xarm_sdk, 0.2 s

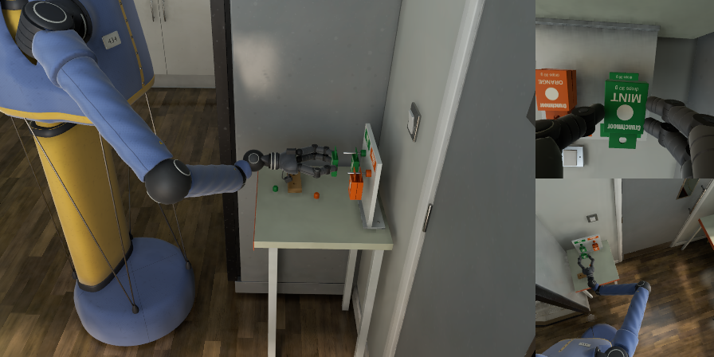R 860 72 140, 95 30 -2, -30 95 1, 49, tips 0 -36 177, 15 35 178, -15 35 178. Base. Camera 1074 -1337 1073, -24 78 -58, 95 30 0
arm.set_servo_cartesian([859.8, 72.0, 139.6, 155.4, 88.6, 172.9])
arm.set_gripper_position(274)
arm.move_thumb(0.0, -36.2, 176.6)
arm.move_index(15.2, 35.5, 178.2)
arm.move_middle(-15.2, 35.4, 178.2)
base.move(0.0, 0.0, 0.0)

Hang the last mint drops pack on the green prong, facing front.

arm.set_servo_cartesian([859.0, 71.8, 139.2, 146.3, 89.0, 163.5])
arm.set_gripper_position(193)
arm.move_thumb(0.0, -27.7, 174.9)
arm.move_index(15.2, 29.0, 177.1)
arm.move_middle(-15.2, 28.9, 177.1)
base.move(-0.1, 0.1, 0.0)
